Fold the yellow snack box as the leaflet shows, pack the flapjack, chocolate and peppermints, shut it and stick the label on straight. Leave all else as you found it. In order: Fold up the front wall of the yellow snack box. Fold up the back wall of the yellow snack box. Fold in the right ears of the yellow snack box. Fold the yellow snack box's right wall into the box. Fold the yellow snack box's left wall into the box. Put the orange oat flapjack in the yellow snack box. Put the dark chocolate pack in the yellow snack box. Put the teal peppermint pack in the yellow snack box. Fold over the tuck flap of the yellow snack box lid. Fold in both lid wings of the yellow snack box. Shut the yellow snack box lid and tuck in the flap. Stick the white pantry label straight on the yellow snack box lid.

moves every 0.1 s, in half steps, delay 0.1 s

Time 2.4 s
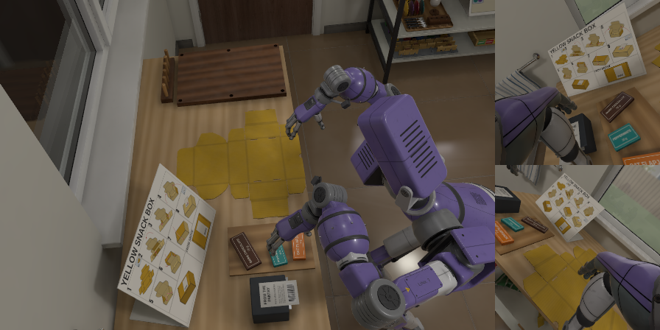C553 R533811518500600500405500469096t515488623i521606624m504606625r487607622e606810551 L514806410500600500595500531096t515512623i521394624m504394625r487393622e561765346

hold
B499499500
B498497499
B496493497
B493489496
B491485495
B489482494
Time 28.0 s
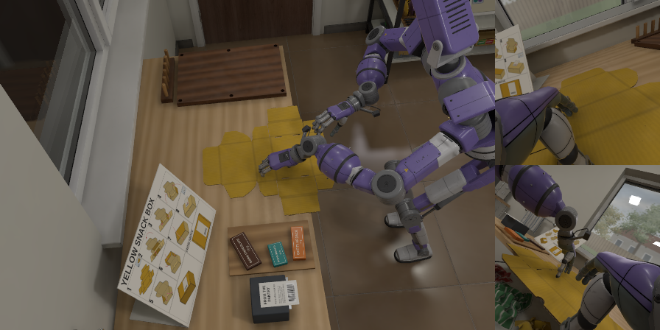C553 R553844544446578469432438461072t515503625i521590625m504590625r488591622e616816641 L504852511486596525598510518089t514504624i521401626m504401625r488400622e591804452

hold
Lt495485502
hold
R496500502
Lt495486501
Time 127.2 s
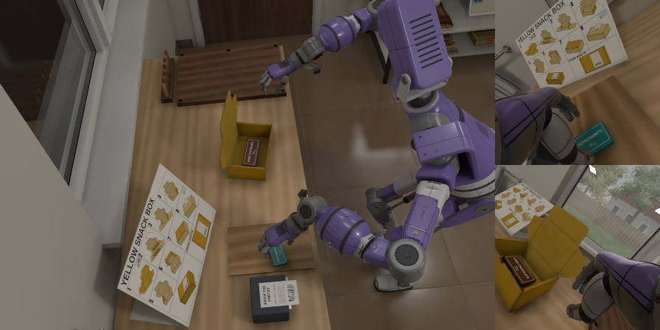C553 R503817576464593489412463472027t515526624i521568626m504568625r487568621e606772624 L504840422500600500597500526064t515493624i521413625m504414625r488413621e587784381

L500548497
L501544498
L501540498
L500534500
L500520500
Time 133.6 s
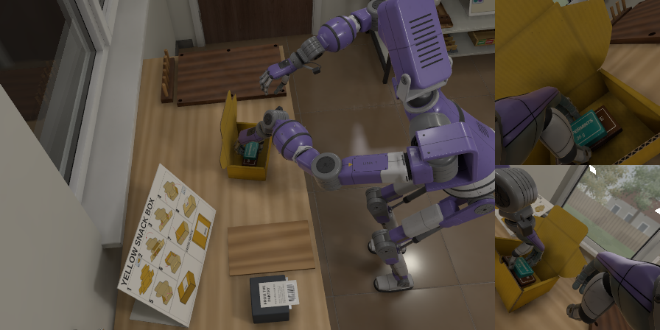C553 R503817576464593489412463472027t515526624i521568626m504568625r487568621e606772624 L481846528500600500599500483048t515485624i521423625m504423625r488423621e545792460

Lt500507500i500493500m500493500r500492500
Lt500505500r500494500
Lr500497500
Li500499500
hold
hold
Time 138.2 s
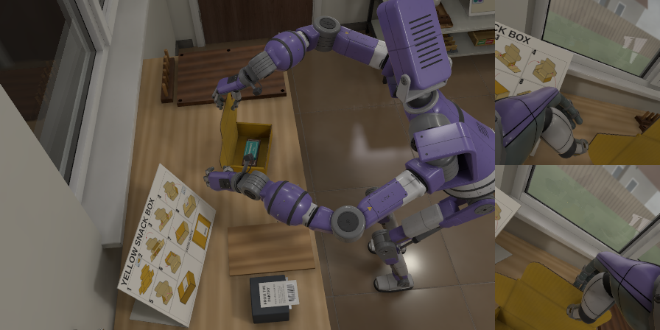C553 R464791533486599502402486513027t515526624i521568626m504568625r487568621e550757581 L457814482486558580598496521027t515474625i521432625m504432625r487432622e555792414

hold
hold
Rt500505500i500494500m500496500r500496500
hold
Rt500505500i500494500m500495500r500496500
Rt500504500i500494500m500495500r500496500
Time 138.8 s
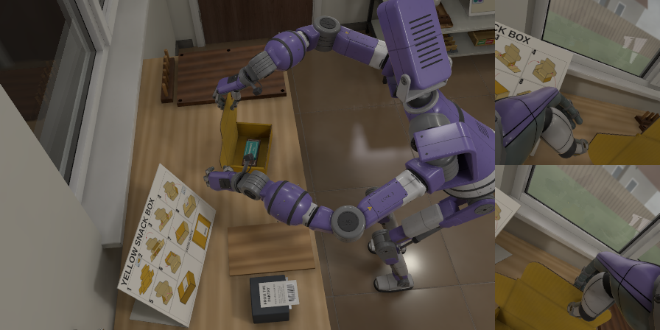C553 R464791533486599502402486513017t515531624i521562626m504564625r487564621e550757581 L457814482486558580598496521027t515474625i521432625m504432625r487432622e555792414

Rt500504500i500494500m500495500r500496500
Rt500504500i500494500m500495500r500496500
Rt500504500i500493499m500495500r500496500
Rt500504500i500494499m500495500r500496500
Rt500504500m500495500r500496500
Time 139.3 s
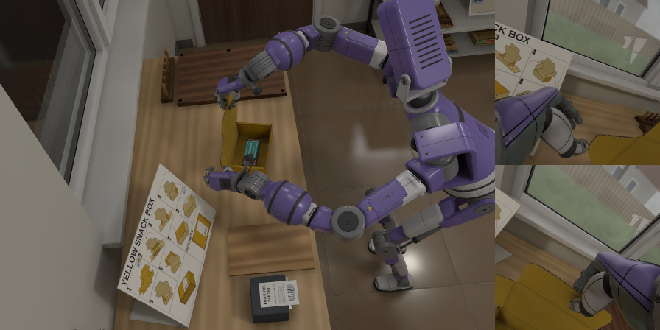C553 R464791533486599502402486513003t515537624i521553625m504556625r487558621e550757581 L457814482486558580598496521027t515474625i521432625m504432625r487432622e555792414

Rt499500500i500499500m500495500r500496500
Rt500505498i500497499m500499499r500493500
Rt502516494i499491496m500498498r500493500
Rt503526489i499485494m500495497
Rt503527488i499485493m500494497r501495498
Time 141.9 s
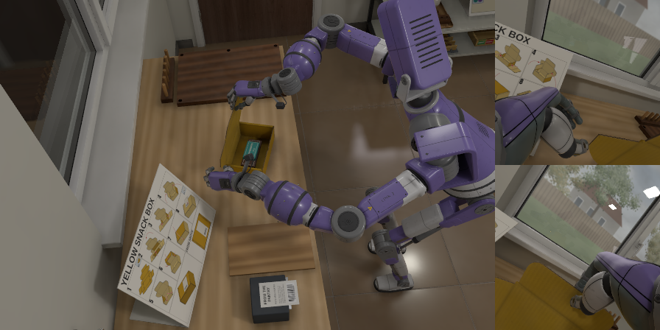C553 R472792532445583507418444511000t514540624i518553625m503553624r486551622e556765593 L457814482486558580598496521027t515474625i521432625m504432625r487432622e555791414

R513534500504502531500
R512540502504502531500t504524489i501480491m501495498
R509544502505502529500t504525488i501482492m501493496r502494498
R506548502505502529500
R503548500505500529500e496542492
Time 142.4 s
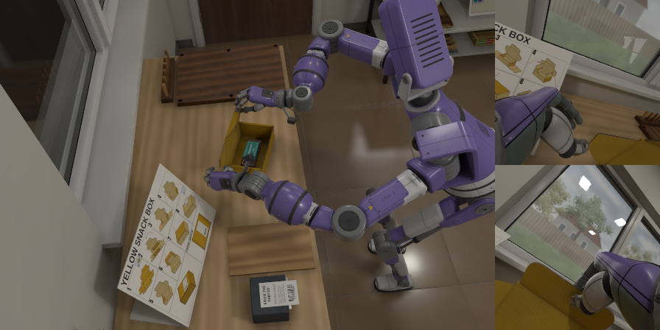C553 R476796532422562511439422509000t515541623i524553626m504553624r487552622e557775594 L457814482485558580598496521027t515474625i521432625m504432625r487432622e555791414

R501544498505500529500e494538488
R501540498505500529500m501495498r501496498e494540485
R498538499504500531500e494542482
R497538500505500532500e493542477
R494538501506502531500
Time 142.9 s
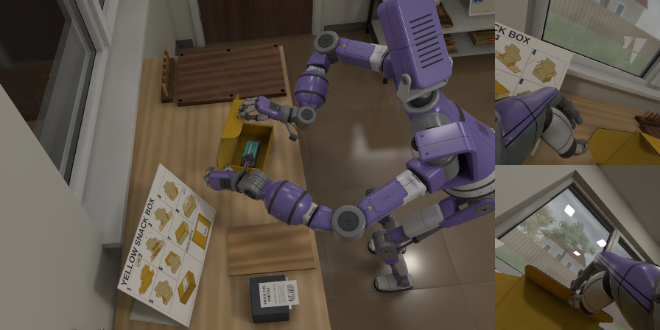C553 R477803532407536512465407506000t517539624i526552626m504553624r488552622e556785590 L457814482485558580598496521027t515474625i521432625m504432625r487432622e555791414

R494534501504502527500
R494526501502500514500
hold
hold
hold
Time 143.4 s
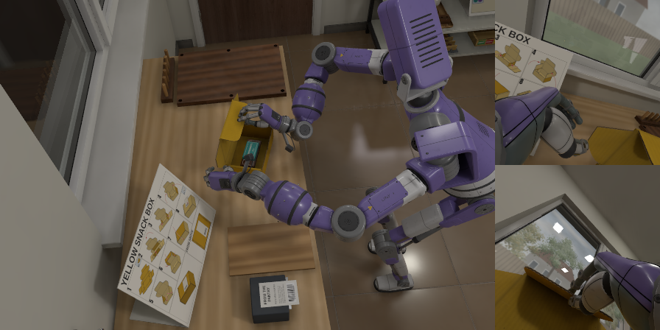C553 R476807532403519513481402504000t516539624i526551625m505553624r488552622e555789587 L457814482485558580598496521027t515474625i521432625m504432625r487432622e555791414

R498500499500500500500
hold
R497504500t502528486r500496498
hold
R500500500500500500500
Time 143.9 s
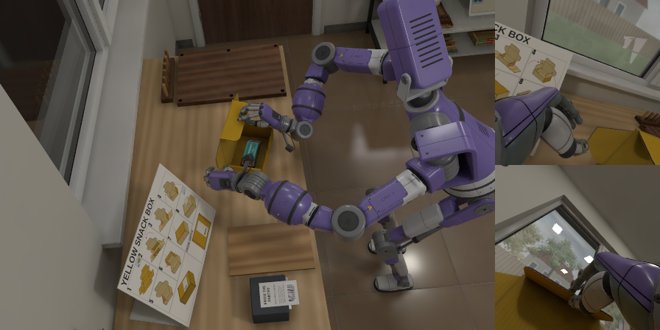C553 R476806532403518512482402504000t516539624i526551625m505552624r488552622e555789587 L457814482486558580598496521027t515474625i521432625m504432625r487432622e555791414

hold
hold
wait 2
Rt501515494i495490496m500498499r500498499
Rt500500501i500499500m500499500r500499500
Rt500499500i501501500m500501500r500501500
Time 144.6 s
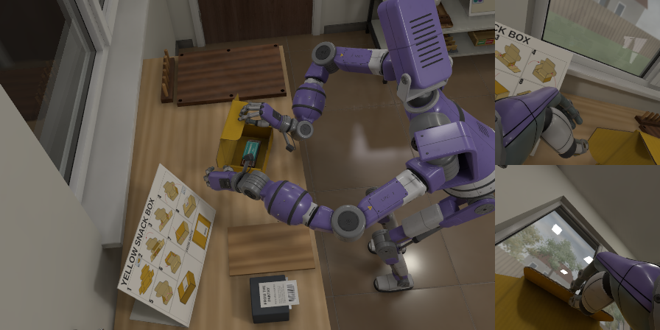C553 R477805532402518512483402504000t516538624i524552626m505553624r487552622e555789587 L457814482486558580598496521027t515474625i521432625m504432625r487432622e555791414

Rt500499500i502501500m500502500r500502500
Rt500499499i501502499m500503500r500503500
Rt500498499i500503499m500503500r500503500
Rt500492500i499512500m500510501r501507499
Rt499489500i497517499m500515500r500513499
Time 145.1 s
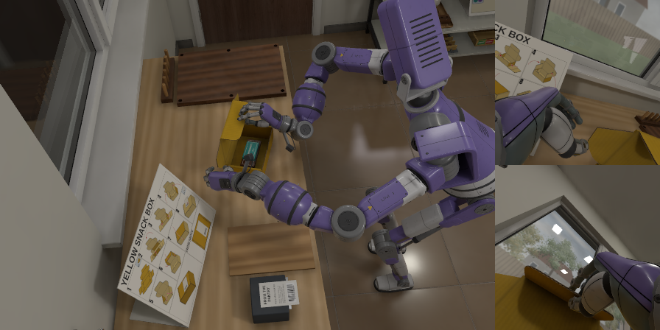C553 R477806532402518512482402504006t516535624i526556625m504557624r487556622e555789587 L457814482486558580598496521027t515474625i521432625m504432625r487432622e555791414

Rt499492500i495515499m500515500r500512499
Ri496505500m500506500r501511499
Ri498498501m500499501r501506499
Rm500496501
Ri499496500m499496500r500497501
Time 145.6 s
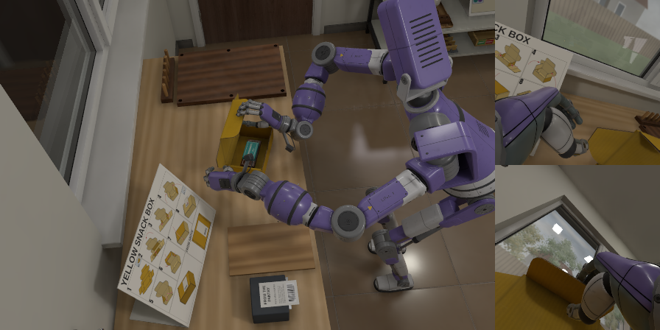C553 R476806532402518512482402504030t515526624i522571626m504571626r488574621e555789587 L457814482486558580598496521027t515474625i521432625m504432625r487432622e555791414

Ri499496500m499496500r500495501
Rm500496499
Ri500496499
Rr499499500
hold
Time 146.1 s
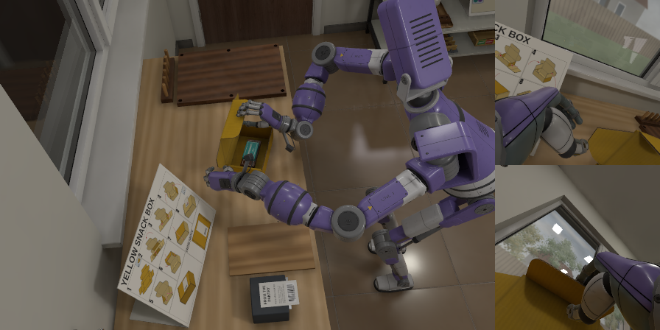C553 R476806532402518512482402504027t515526624i521567625m504568625r488569621e555789587 L457814482486558580598496521027t515474625i521432625m504432625r487432622e555791414

hold
hold
R511502499501500496500
R534502496502502494500i500499500
R552498503498500493500
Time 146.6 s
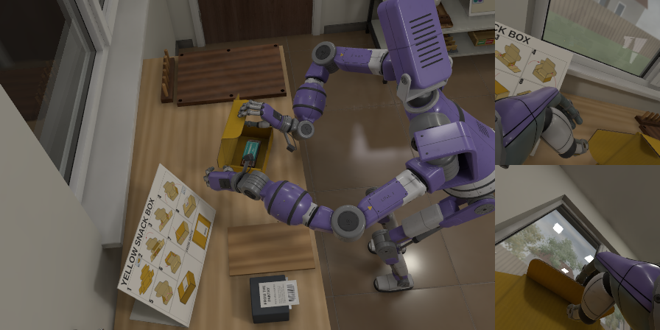C553 R480806531403521513480402503026t515526624i521567625m504567625r487569621e556789588 L457814482486558580598496521027t515474625i521432625m504432625r487432622e555791414

R560492514490496490500e523490539
R548490536480492484500e535480553
R525498558471490475500m500500499e552476569 L500500500
R509506576464488469500i500501500e567470579
R504510582462486467500e577466577
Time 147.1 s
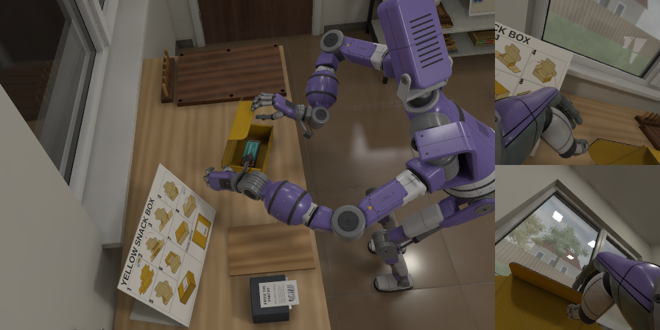C553 R490806542408540500461410520026t515526624i521567625m504568625r487569622e567784604 L457814482486558580598496521027t515474625i521432625m504432625r487432622e555791414

R502510581462486467500m499499500e585464573
R500512577462486467500e585464563
R493510573462486467500m500500501
R484508569462488467500
R471508559462488467500
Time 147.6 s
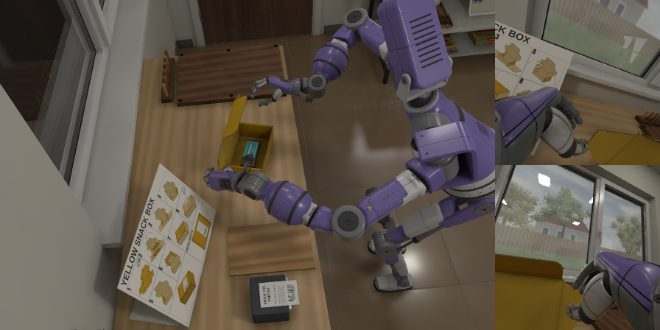C553 R489810561426560471434438542027t515526624i521568625m504568625r487569621e589776619 L457814482486558580598496521027t515474625i521432625m504432625r487432622e555791414

R458510553463486466500
R450510550463486466500
R447512547462486467500
R453510539467488471500
R465506528475490477500
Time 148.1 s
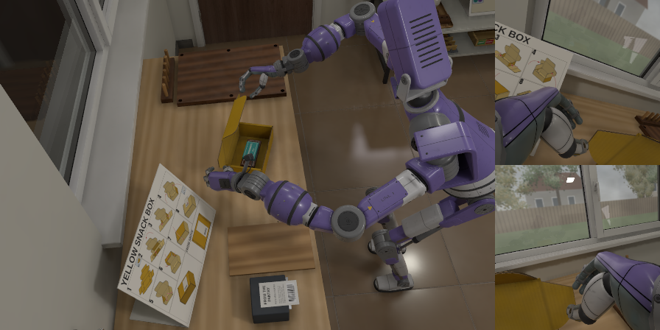C553 R478813573450564441415477547027t515526624i521568625m504568625r487569621e589771619 L457814482485558580598496521027t515474625i521432625m504432625r487432622e555791414

R473506522479492481500
R473506522481494485500
R470500528483496486500e450436463
R474500526486496486500e459460468
R488506516492498488500e478486483
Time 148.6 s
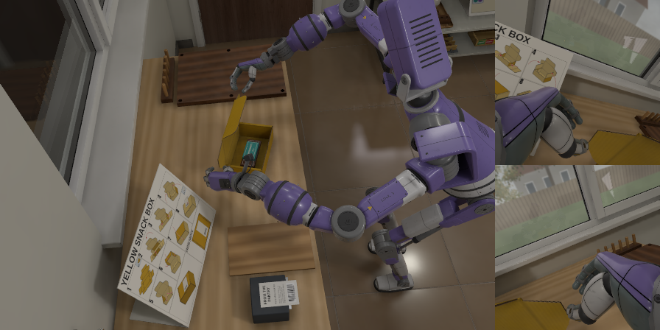C553 R471813579463558427410498543027t515526624i521568625m504568625r487569621e578757612 L457814482486558580598496521027t515474625i521432625m504432625r487432622e555791414

R496506505497500495500
hold
hold
hold
hold
R507500488500500503500 L498500509500508503500
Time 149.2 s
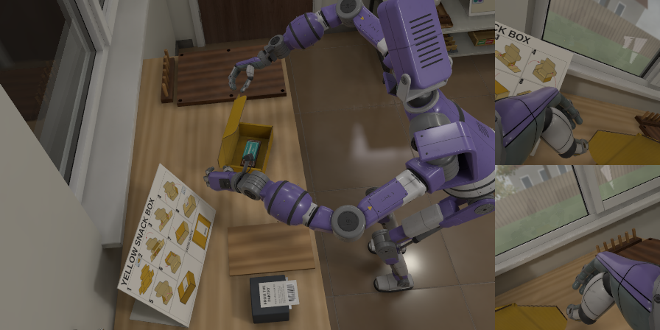C553 R470814580465557426410500543027t515526624i521568625m504568625r487569621e577757611 L457814482486558580598496521027t515474625i521432625m504432625r487432622e555791414

R516500474 L496500518501516506500
R516502464500500503500 L496500525501520508500
R511500457501498506500 L496500530501522508500
R506502461 L500502538501520506500
R499500466 L505502545502514504500
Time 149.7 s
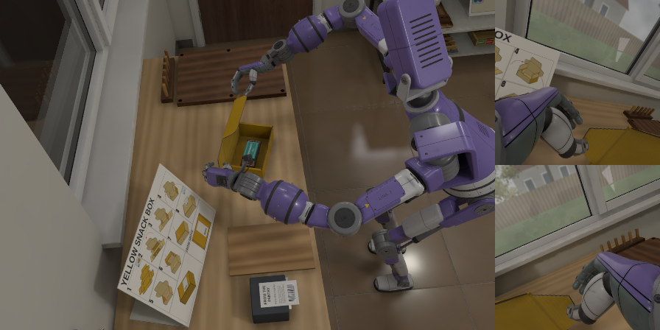C553 R473814571463557426410497543027t515526624i521568625m504568625r487569621e579760614 L457814488495557582600502505027t515474625i521432625m504432625r487432622e552794421

R495500468 L506500543
R494500475 L505500535
R497500485 L503498522
hold
L500500500
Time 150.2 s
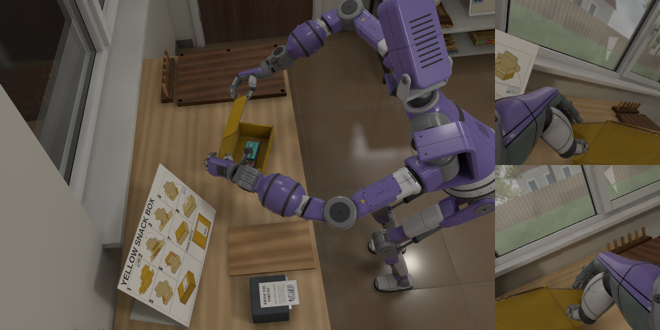C553 R472814565463557426410497543027t515526624i521568625m504568625r487569621e577761613 L458814497498557582600503501027t515474625i521432625m504432625r487432622e551794424

hold
R500500500t500501501i500497500m500497500r500497500 Lt500496500i500503500m500503500r500503500
Rt500503501i500495500m500495500r500495500 Lt500494500i500505500m500505500r500505500
Rt500504500i500495500m500494500r500495500 Li500505500m500505500r500505500
Rt500506500i500495500m500494500r500495500 Lt500495500i500505500m500505500r500505500
Rt500505500i500495500m500494500r500495500 Lt500495500i500505500m500505500r500505500
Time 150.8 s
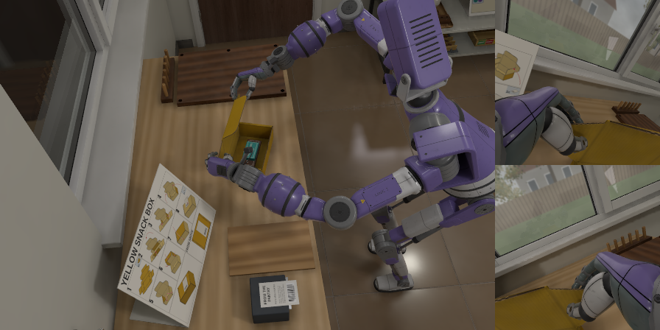C553 R472814565463557426410497543019t515529625i521563625m504562626r487564622e577761613 L458814497498557582600503501017t515469625i521437625m504437625r487437622e551794424

Rt500505500i500495500m500494500r500495500 Lt500495500i500505500m500505500r500505500
Rt500505500i500495500m500494500r500495500 Lt500495500i500505500m500505500r500505500
Rt500505500i500495500m500494500r500495500 Lt500495500i500505500m500505500r500505500
Rt500505500i500494500m500495500r500495500 Lt500495500i500506500m500505500r500506500
Ri500494500m500499499r501494500 Lt500500499i500506500m500505500r500500499
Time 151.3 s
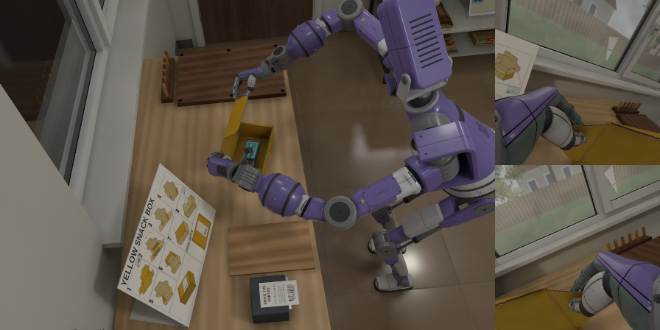C553 R472814565463557426410497543003t515536625i521555626m504554626r487556622e577761613 L458814497498557582600503501003t515463625i521445626m504445626r487443622e551794424

Rt501511496i499495497m500496497r501494499 Lt501489496i500505498m501502499r500503499
Rt502521491i499491495m501493496r501496498 Lt502478491i499509495m501504497r501504498
Rt503529486i499488493m501491496r501495498 Lt503470486i499512492m501506495
Rt503527487 Lt503473487i499513493m500507496r501504498
Ri499486494m500491496r500496498 Lt503474488i498515493m500508496
